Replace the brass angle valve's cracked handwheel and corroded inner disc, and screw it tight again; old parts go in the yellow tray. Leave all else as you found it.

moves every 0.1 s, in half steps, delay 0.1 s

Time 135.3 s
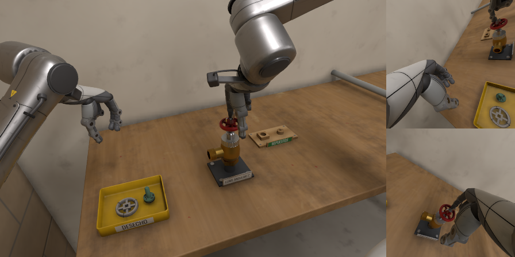C533 R522583376500600500491500600051t511505634i516598636m507547580r489544571e604499360 L441583376500600500462500408039t514477634i525422635m507421635r489456571e410581283

R514500493
R513500490
R512500488
R512500488i498494500
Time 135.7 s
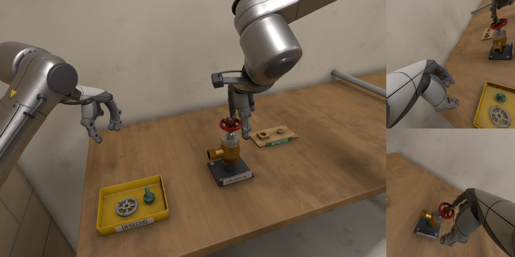C533 R523583375500600500491500600053t511505634i518601635m507547580r489544571e605499360 L441583376500600500462500408039t514477634i525422635m507421635r489456571e410581283

R511500485i497492500
R511500485i496490500
R509500484i496487501
R508498482i496484501
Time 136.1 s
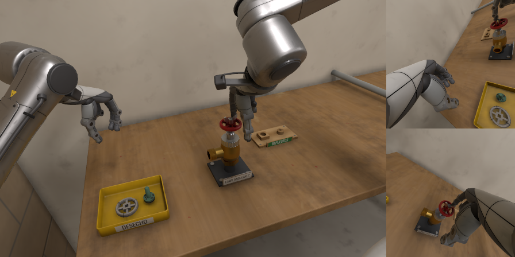C533 R524583373500600500490500600055t511505634i518606634m507547580r489544571e606498360 L441583376500600500462500408039t514477634i525422635m507421635r489456571e410581283

R506498481i496481501
R504500480i496478501
R503498479i496475502
R501498477i497473502
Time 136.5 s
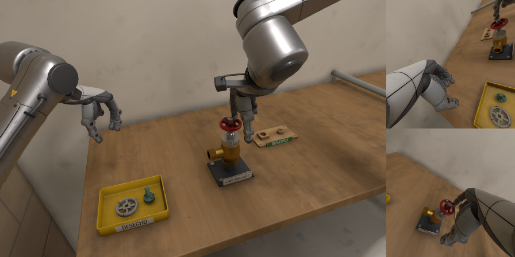C533 R524583372500600500491500600056t511505634i516609633m507547580r489544571e605498359 L441583376500600500462500408039t514477634i525422635m507421635r489456571e410581283

R501498477i499469502
R500498476i500466502
R504498495500500500500i501462501
Ri501459501
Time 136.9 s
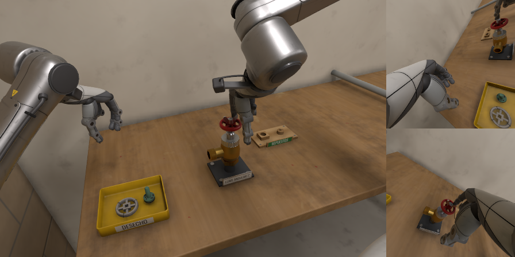C533 R523584371500600500491500600058t511505634i515612633m507547580r489544571e604498359 L441584377500600500462500408039t514477634i525422635m507421635r489456571e410581283

Ri502458500
Ri502460499
Ri503459498
hold
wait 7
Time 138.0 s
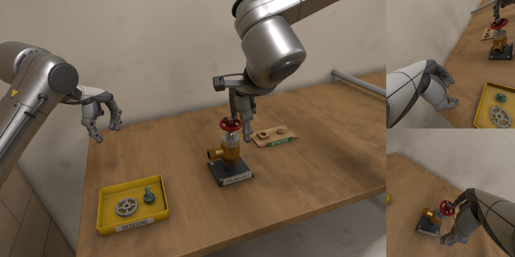C533 R523583373500600501491499600055t511505634i515605634m507547580r489544571e605498359 L441583376500600500462500408039t514477634i525422635m507421635r489456571e410581283

hold
R497496501
R494494515
R495488511497500501500
R496480498i504470497
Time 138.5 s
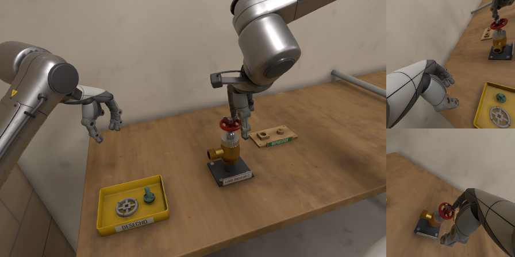C533 R523583376500600500491500600048t511505634i514592635m507547580r489544571e605499360 L441583376500600500462500408039t514477634i525422635m507421635r489456571e410581283

R498468490i504475497
R501456487t500498500i503479498
R517450492i501490499
R533450504i499517502
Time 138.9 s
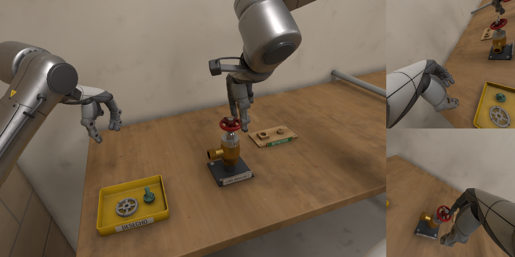C533 R522577375500600500490500600038t511504634i518570634m507547580r489544571e606499360 L441583376500600500462500408039t514477634i525422635m507421635r489456571e410581283

R563456517i498525502e572488490
R590464520500498500500i499521500e598494491
R607470520i500511499e615502491
R610478522e615512491
